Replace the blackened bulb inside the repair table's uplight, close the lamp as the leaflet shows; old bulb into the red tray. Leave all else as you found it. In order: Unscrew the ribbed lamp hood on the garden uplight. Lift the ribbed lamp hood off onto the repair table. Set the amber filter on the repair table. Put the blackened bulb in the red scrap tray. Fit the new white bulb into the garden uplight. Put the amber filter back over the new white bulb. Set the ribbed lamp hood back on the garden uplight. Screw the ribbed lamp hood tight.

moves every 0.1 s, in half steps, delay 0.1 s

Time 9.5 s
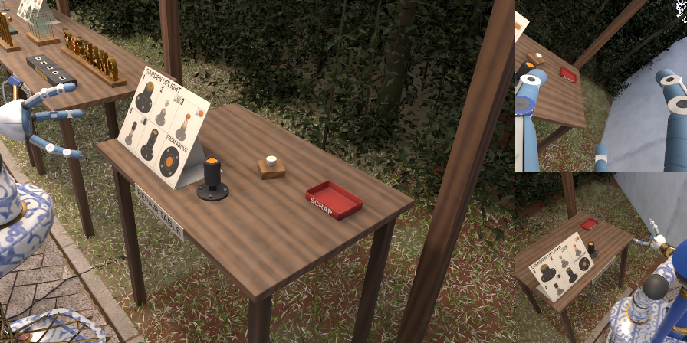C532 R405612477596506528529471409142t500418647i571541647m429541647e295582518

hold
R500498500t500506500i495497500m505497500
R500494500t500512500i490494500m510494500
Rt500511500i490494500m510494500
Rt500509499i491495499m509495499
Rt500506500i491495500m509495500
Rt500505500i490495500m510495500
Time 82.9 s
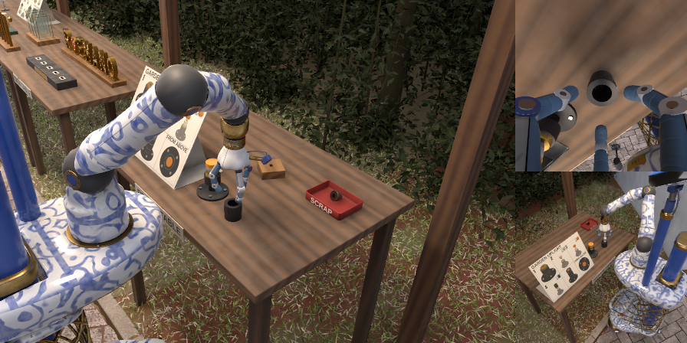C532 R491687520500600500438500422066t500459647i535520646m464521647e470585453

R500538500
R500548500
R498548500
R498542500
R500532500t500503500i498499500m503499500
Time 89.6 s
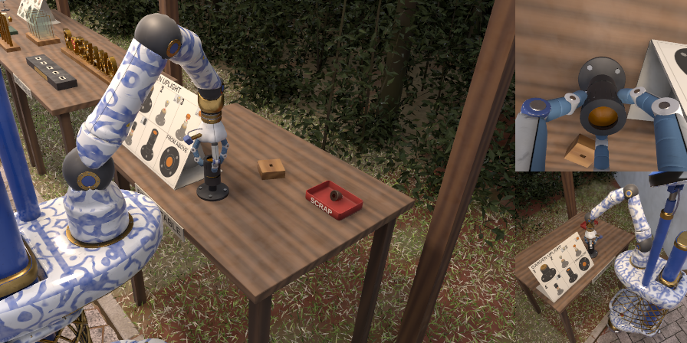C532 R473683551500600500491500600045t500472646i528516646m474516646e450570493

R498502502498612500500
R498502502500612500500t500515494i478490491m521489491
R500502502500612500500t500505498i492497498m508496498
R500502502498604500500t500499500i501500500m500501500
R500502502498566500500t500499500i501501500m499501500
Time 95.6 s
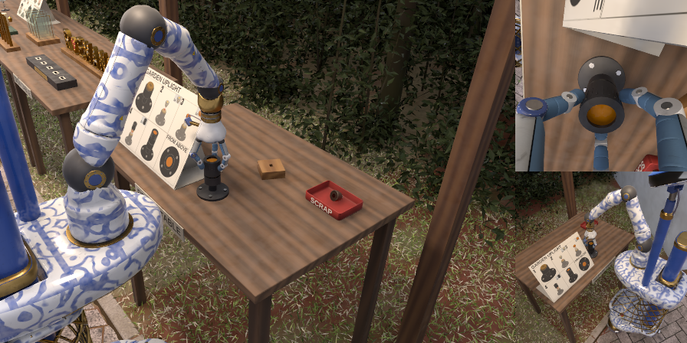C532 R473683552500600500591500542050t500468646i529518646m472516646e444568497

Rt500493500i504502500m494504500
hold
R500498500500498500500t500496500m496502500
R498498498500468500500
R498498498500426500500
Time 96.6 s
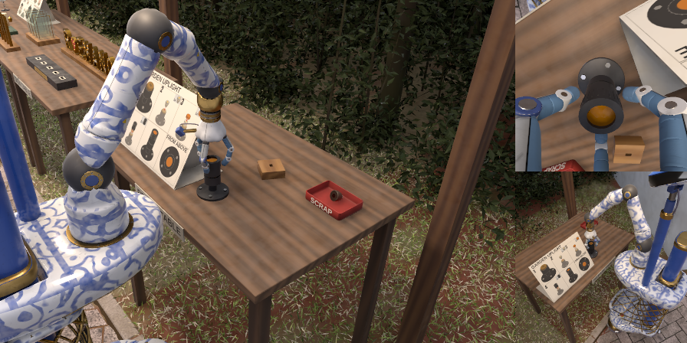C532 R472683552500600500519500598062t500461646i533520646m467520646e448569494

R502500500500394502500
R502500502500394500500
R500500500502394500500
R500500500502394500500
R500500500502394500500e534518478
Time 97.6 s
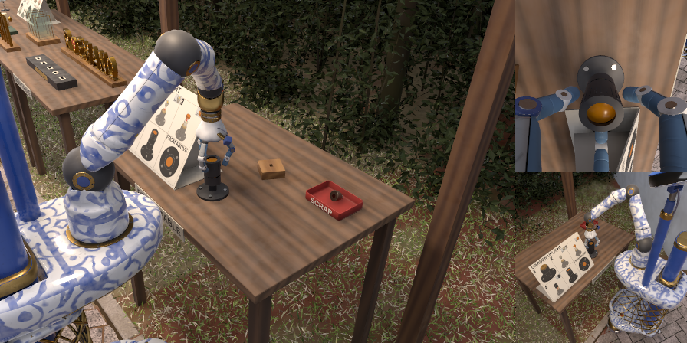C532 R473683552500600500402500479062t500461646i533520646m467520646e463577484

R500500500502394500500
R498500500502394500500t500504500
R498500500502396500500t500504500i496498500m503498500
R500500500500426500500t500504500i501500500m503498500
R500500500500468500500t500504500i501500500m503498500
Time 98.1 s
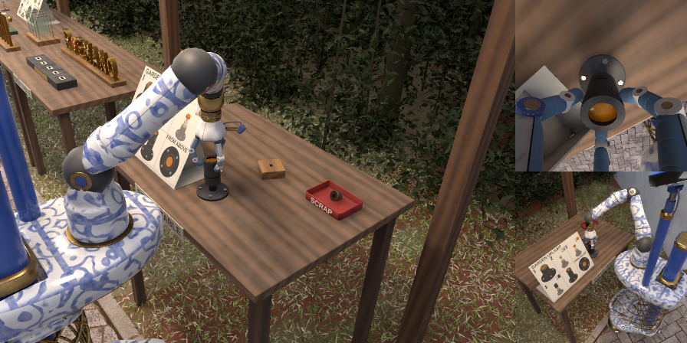C532 R473683552500600500461500408053t500466646i530518647m470517646e472585479

Rt500504500m503498500
Rt500504500m503498500
Rt500499500
R500500500500516500500t500505498i493496498m506497498
R502500500500540500500t500513495i482490494m516491494e493492506
R504502499500570500500t500522491i473485488m524485488
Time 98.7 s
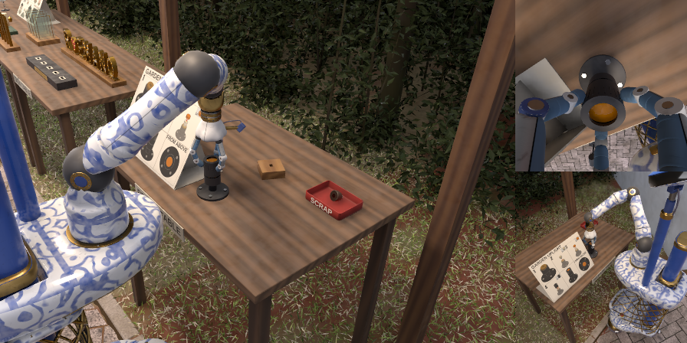C532 R472683552500600500463500407049t500469646i531517646m473516646e473586479

R504502499498594500500t500522491i474485488m525484487
R503502497498608500500
R503502497498612498500
R503502497498612498500t500520492i476484488
R502502498498612500500
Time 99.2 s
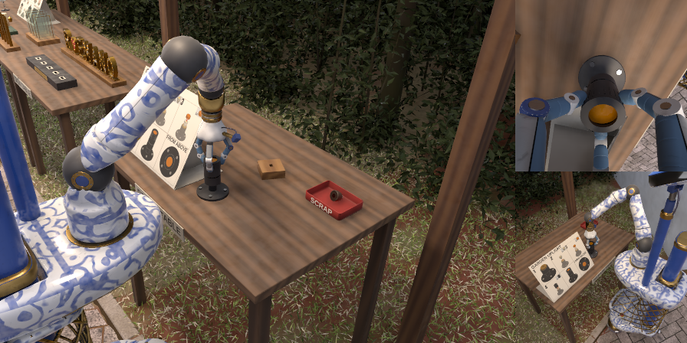C532 R473683552500600500406500465045t500471646i528518646m474515646e466579483

R501502496498612500500e471482517
R499502496498612500500
R499502496498612500500
R499504496498612500500
R498504498498612500500
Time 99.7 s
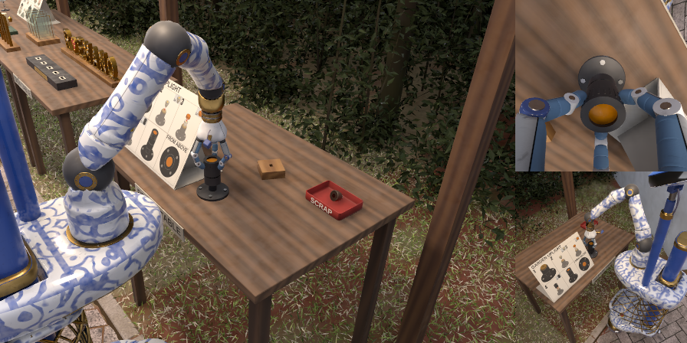C532 R473683552500600500423500563045t500471646i528517646m474515646e457573488

R498502498498612500500
R498504498498612500500
R498504498498612500500i476483489
R498504500498612500500
R498504500498612500500t500518493i478485490m522487489e485496516
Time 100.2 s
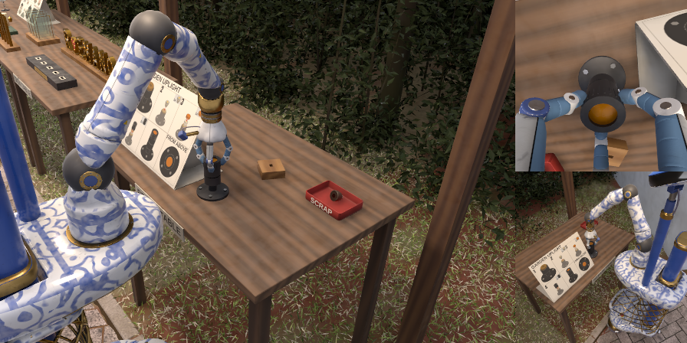C532 R473683552501600500525500597045t500471646i528517646m475515645e447569495

R498504500500612500500t500509497i490493496m510494496
R498504502500610500500t500500499i500501500m500500501
R498504502500578500500t500499500i500501500m499501500
R498504502500536500500t500499500i501502500m498501500
Rt500499500i502501500m499501500
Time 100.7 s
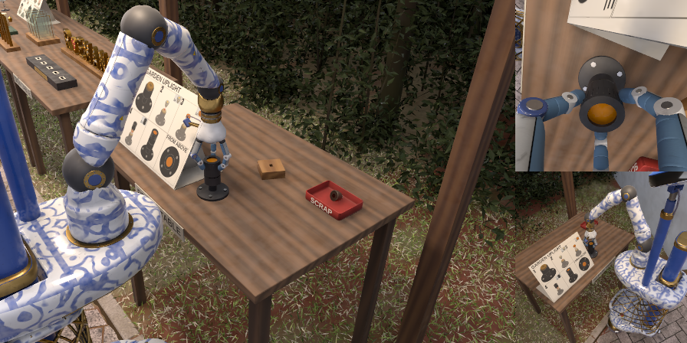C532 R473683552500600500589500545049t500468646i529517646m473515646e444568497

Rt500497500i503502500m497501500
Rt500494500i504502500m494503500
Rt500494500i502501500
Rm496502501
R500498500500484500500i501500501
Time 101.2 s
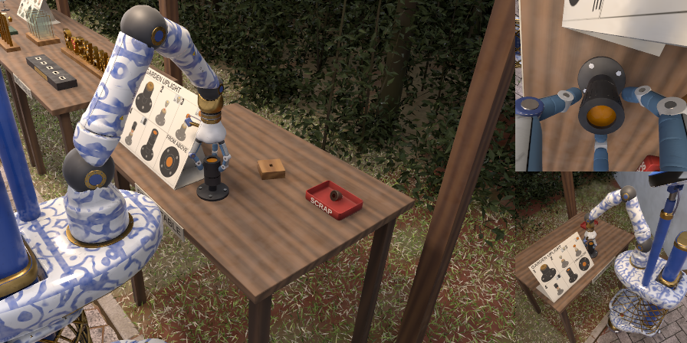C532 R473684552500600500591500542059t500463646i533519646m468518646e444569498

R498498500500442500500
R498498498500408500500
R498498498500396502500t500500501
R500498500500394502500
R500498500502394500500
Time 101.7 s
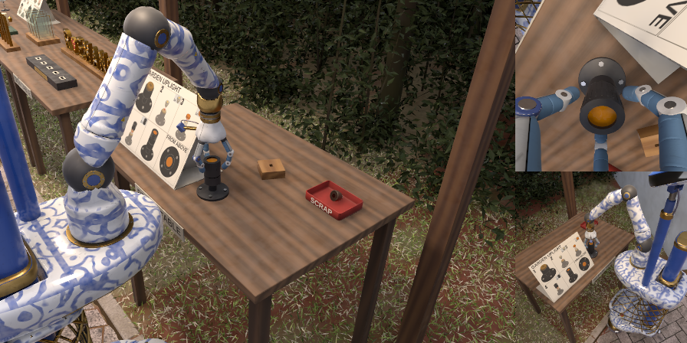C532 R472683552500600500554500584063t500461646i534519647m466519647e446569495

R500498500502394500500e526508480
R500498500500394502500
R502500500500394502500
R502500500502394500500
R500500500502394500500
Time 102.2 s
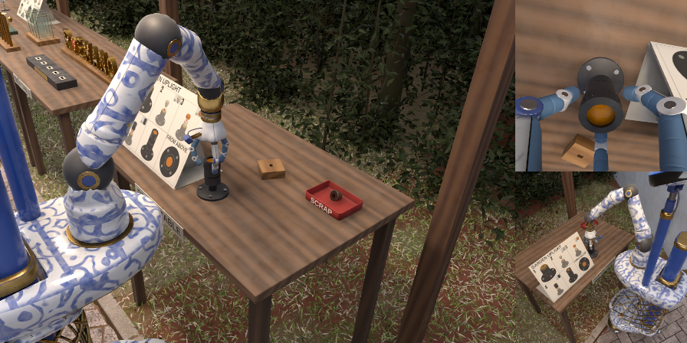C532 R473683552500600500459500591063t500461647i534519647m466519647e453571491

R500500502502394500500
R502500502502394500500
R500498500500394500500
R500498502500394500500e538526479
R500500502502394500500
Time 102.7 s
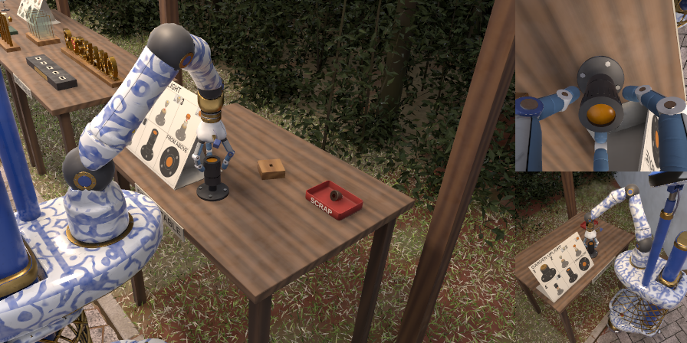C532 R473683552500600500400500506063t500461647i534519647m466519647e463577485

R500500500502394500500t500505500i495498500m504498500
R498500500500394500500t500506500m505498500
R498500502500394500500t500506500i495497500m505498500
R500500500502394502500t500506500i495497500m505498500
R498500500502410500500t500506500i499499500m504497500
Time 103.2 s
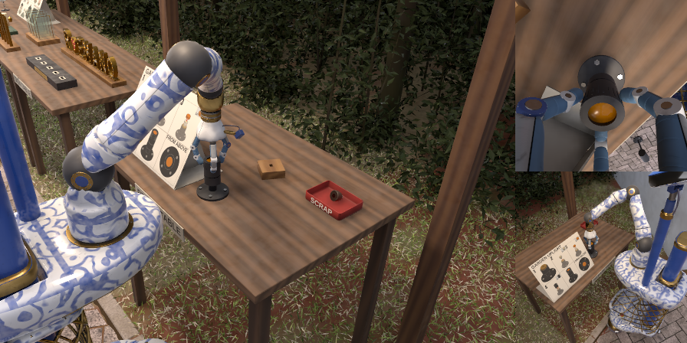C532 R473683552500600500432500427053t500466647i530518647m470517647e470583481

R498500500500452500500t500506500m504497500
R498500500500486500500t500504499i495497499m504498499
Rt500511495i483490493m514492494
Rt500519491i473484487m523486488
R500500500500508500500t500523490i470483485m527485486
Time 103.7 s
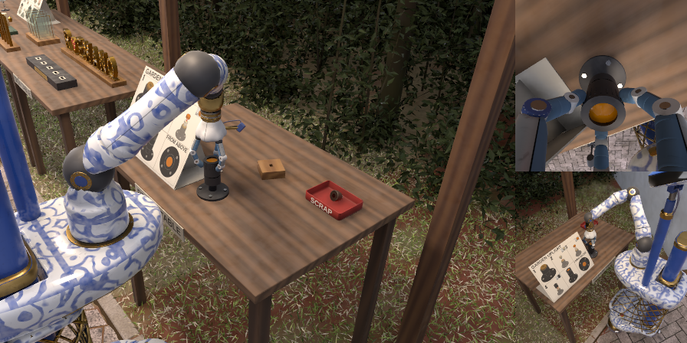C532 R473683552500600500468500405048t500470647i529517647m473516647e474586479

R502500500500530500500
R502500500500558500500i471484486
R504502499498586500500t500521491e478480513
R503502497498604500500
R503502497498610500500
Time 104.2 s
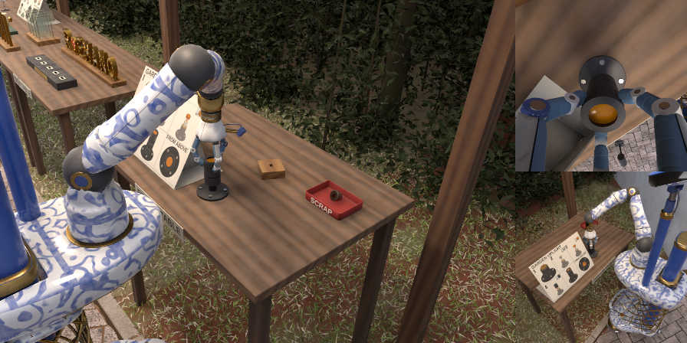C532 R473684552500600500433500425045t500471646i528516646m474515646e470583481

R502502498498612500500
R502502498498612500500
R501502496498612500500
R499502496498612500500
R499502496498612500500e471484519
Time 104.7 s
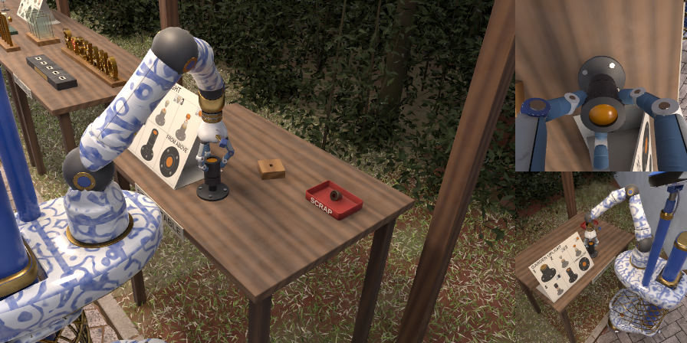C532 R473684552500600500402500519045t500471646i528517646m474515646e461576486

R500504498498612500500
R500504498498612500500m527487487
R498502498498612500500
R498504498498612500500
R498504500498612500500
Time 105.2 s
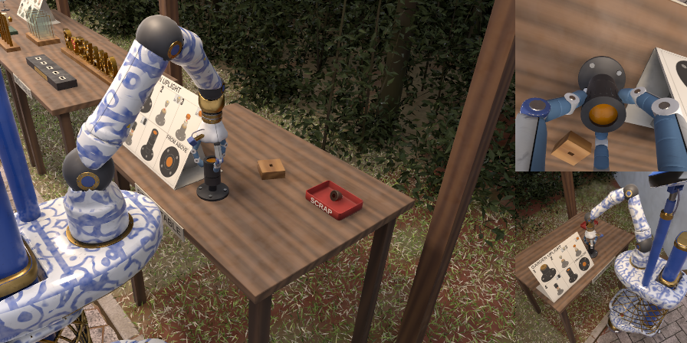C532 R473683552500600500466500594045t500471646i528516646m474516646e452571491

R498504500498612500500
R498504502498612500500e483496518
R498504502498612500500t500513495i482491493m516491493
R498504502498612500500t500502499i497498499m503498499
R499504504498594500500t500499500i500501500m499501500
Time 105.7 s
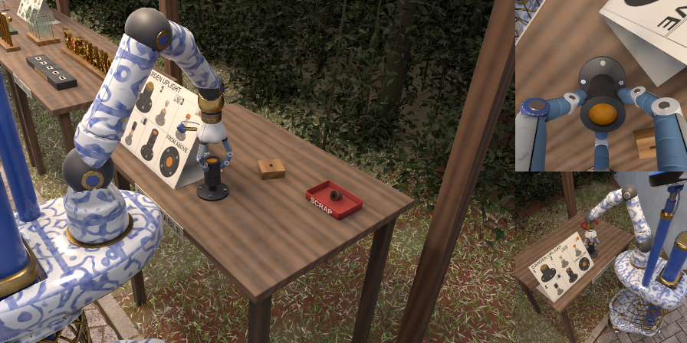C532 R473684551500600500564500577045t500471646i529516646m474515646e446569496

R498504502500552500500t500499500i501501500m499501500
R500504502t500499500i502501500m499501500
R500502500500502500500t500499500i502502500m499501500
Rt500493500i505503500m495503500
Rt500492500i503503500m494503501
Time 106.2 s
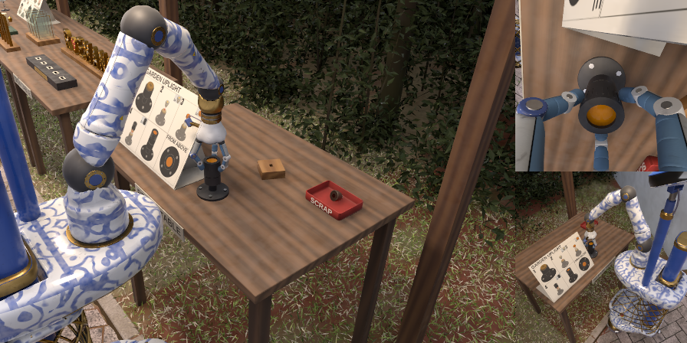C532 R473684552500600500591500542051t500467646i531517647m472517646e444569498

Rt500494500i502502500m496502501
R500500500500492500500t500498500
R498498500500456500500
R498496500500418500500
R498496498500400500500
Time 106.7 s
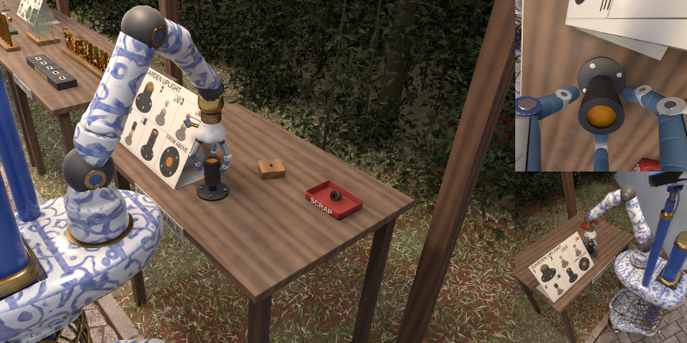C532 R472684552500600500580500561062t500460646i534519647m467520647e445569497

R498498498502396500500
R500498500502396502500e526506480
R502498500500396502500
R502500500500396500500
R500500500502396500500
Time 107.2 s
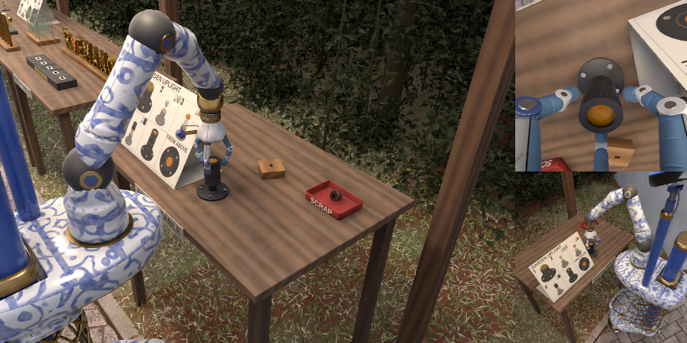C532 R472683552500600500505500600062t500460646i534520647m467520647e450570493

R500500500502398500500
R502500500500398500500
R502500502500396500500e534518478
R500500502502396502500
R500498500502396502500
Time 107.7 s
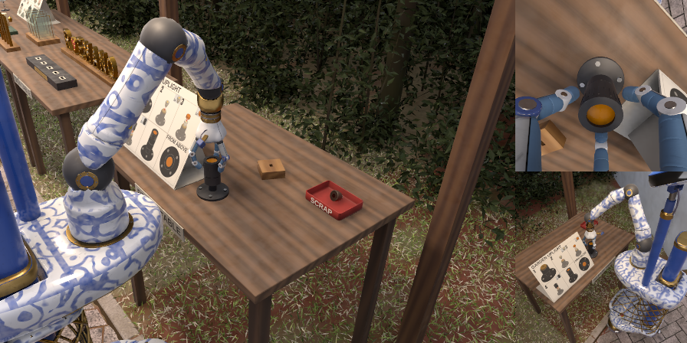C532 R473684552500600500421500562062t500461646i534520647m467520647e457573489

R500498500502396500500
R500500500500396500500
R500500502500396500500t500502500i498499500m503498500
R500500502502396500500t500505500i496497500m505497500
R498500500502396500500
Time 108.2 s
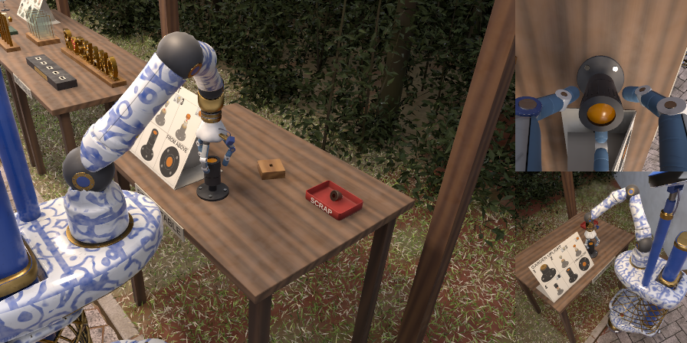C532 R473683552500600500405500470062t500461646i533519647m467519647e465579483

R498500500502396500500t500505500i496497500m505497500
R500500500502404500500t500505500i496498500m505497500
R500500500500440500500t500505500i499500500m505497500
R500500500500478500500t500505500m501500500
Rt500505499i492495498m508496497
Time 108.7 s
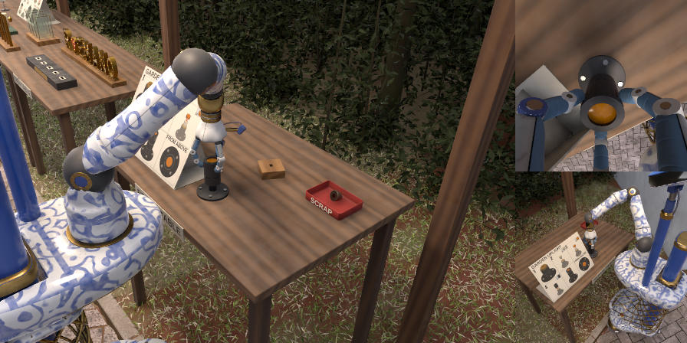C532 R473683552500600500458500409049t500468647i529518647m473515647e473585479

R500500500t500517494i476485490m523487489
R500500500500504500500t500527486i464478478m536479477
R500500500500524500500t500531484i461477474m539478473
R502500500500548500500m538479474e491490506
R504500499498576500500t500529485i462477475
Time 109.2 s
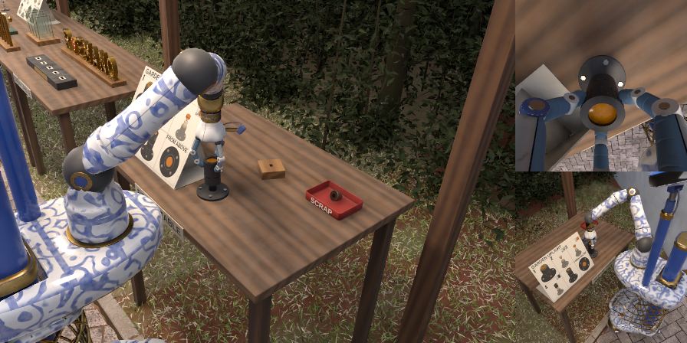C532 R473684552500600500454500411045t500471646i527517646m475515646e472585480

R506502499498598500500
R503502497498608500500i463476475
R503502497500612500500
R503502497498612500500
R501502496498612500500
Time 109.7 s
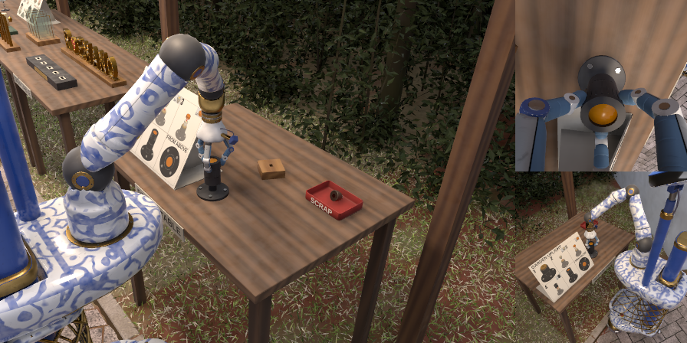C532 R473684552500600500402500478044t500472645i527517646m475515646e465578484

R501502496498610500500
R499502496498610498500e471484519
R499502496498612500500
R499502496498612500500
R497502497498610500500
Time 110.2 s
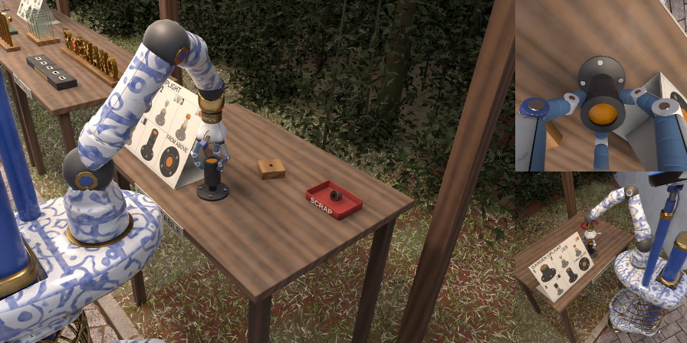C532 R473684552500600501430500572044t500471645i527517646m475515646e456573489

R498504498498610500500
R498504498498610500500
R498502498498608500500
R498502500498598500500
R498504500498582500500
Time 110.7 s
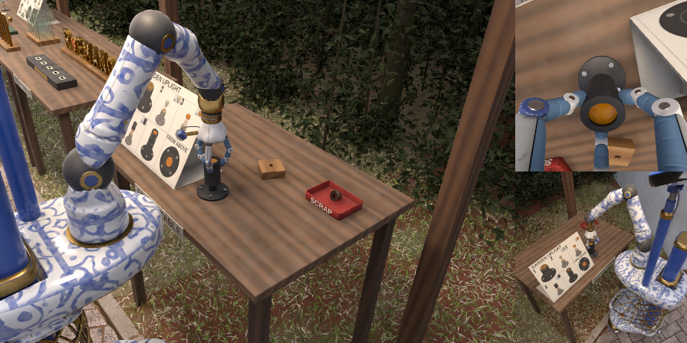C532 R473684552500600500524500597044t500471645i528517646m475515646e448570494

R498504500498560500500
R498502500500540500500i462478475m536479476
R498502502500522500500
hold
Ri460480475m535477476
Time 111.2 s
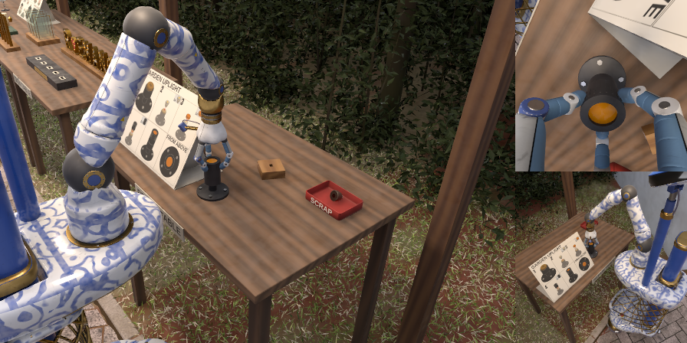C532 R473684551500600500568500573044t500471645i529515646m476516645e445569496

hold
hold
R498504502500510500500
R498504502500518500500
R498502502500514500500
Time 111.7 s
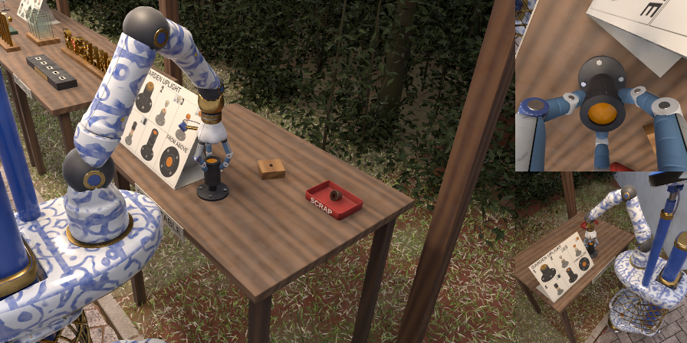C532 R473684552500600500570500571044t500471645i528516646m476515645e445569497

hold
hold
R498504502498514500500
R498504502498526500500i460480475m534477477
R498502502500520500500
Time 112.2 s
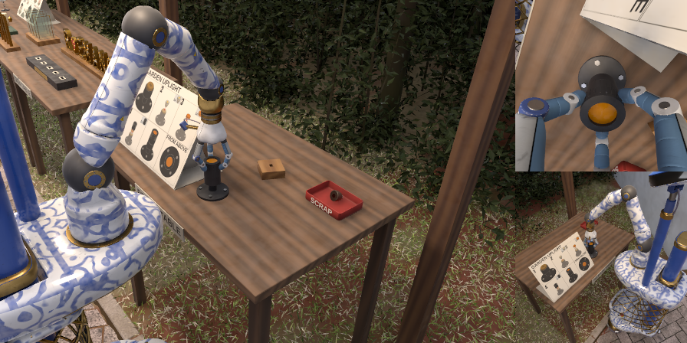C532 R473684551500600500579500562044t500471645i529515646m477516645e444569497

Ri458483475m532475477
hold
hold
R499502504500492502500t500516494i476490491m518486491
R497502505500482502500t500501500i500499500m501500500
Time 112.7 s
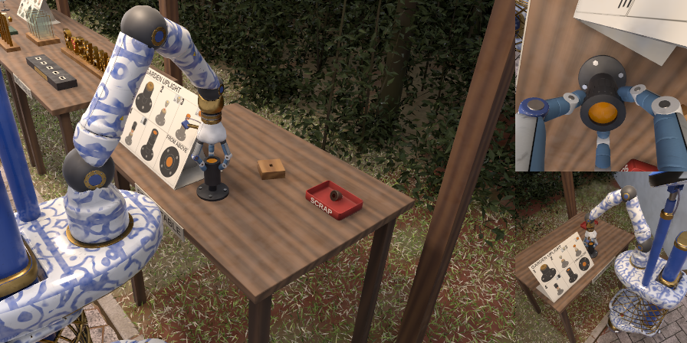C532 R473684551500600500581500559045t500471645i530514646m478517645e444569497

R497504503500486500500t500499500i501500500m500501500
Rt500499500i502500500m500502500
R498502502t500499500i502500500m500502500
Rt500498500i502500500m500501500
R498494500t500491500i506504500m492504500
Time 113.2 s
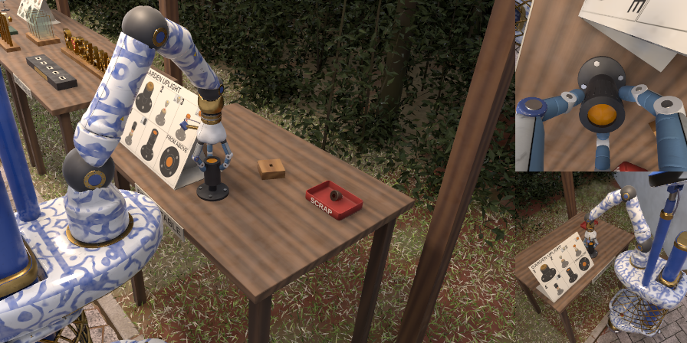C532 R473684552500600500576500565051t500468646i532515647m474518646e445569497

R498484500t500490500i504504500m489504500
R500462500t500493500i502504500m490503500
R503446497504498501500t500498500m495500500
R504450489517496502500m499499500
R504462481527492502500i500501500
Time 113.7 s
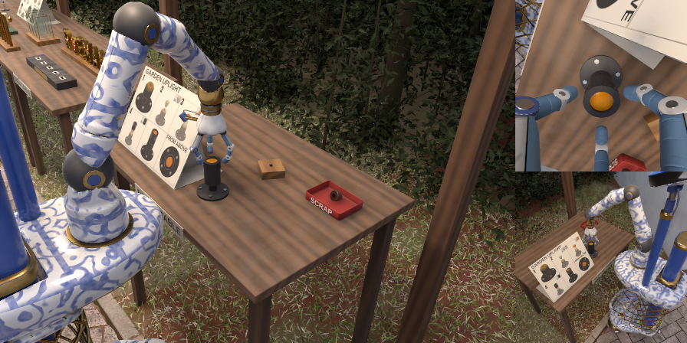C532 R473675552500600503576498566067t500459646i536520647m464521646e441566494

R504470479533492503500
R504472479536492505500
R506474480536492505500
R506476480535490503500
R504476481535490503500
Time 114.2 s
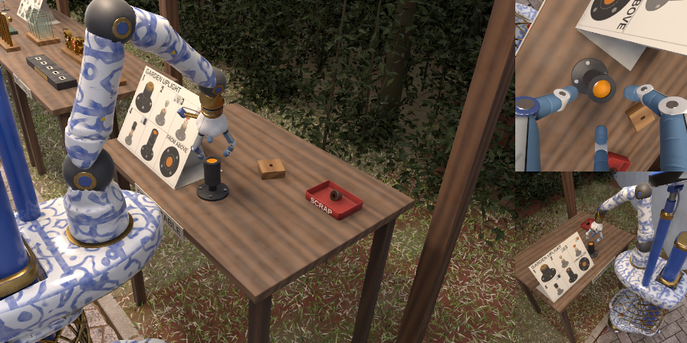C532 R474668547496594533571480568067t500459646i536520647m464521646e432561480

R504476483535492503500
R504478483535492503500
R504478483535490503500
R504476483535490503500
R504476483535492503500
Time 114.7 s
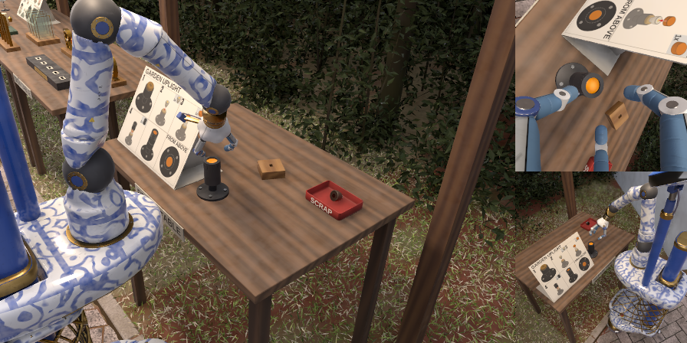C532 R475661542489577563565458563067t500459646i536520647m464521646e428559474

R504476483535492503500
R506476482533492503500
R505480485525492503500e527508474
R504486489517494502500
R501492494
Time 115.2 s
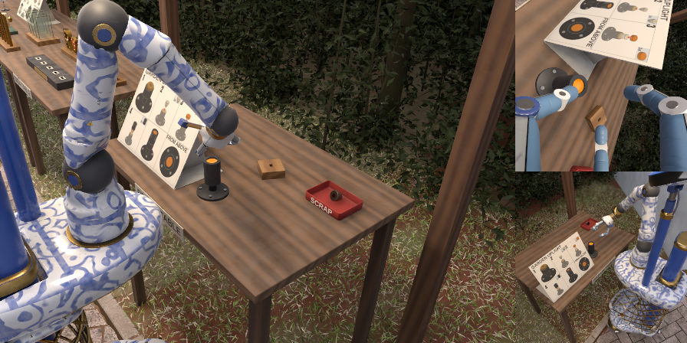C532 R476655539484560579563445555067t500459646i536520647m464521646e432560469

hold
R498500500502500500500
hold
R500500500500500500500
hold
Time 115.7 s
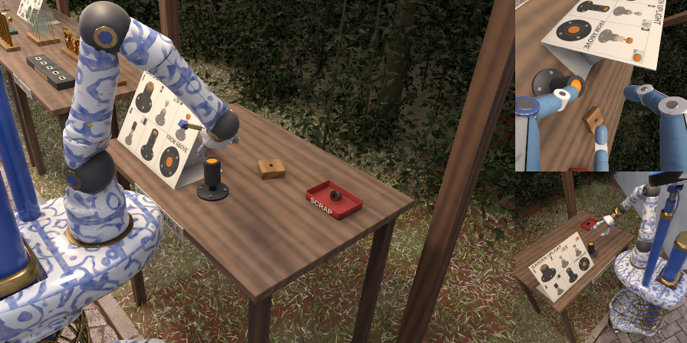C532 R476654538483557580563443553067t500459646i536520647m464521646e433561468

hold
hold
hold
hold
hold
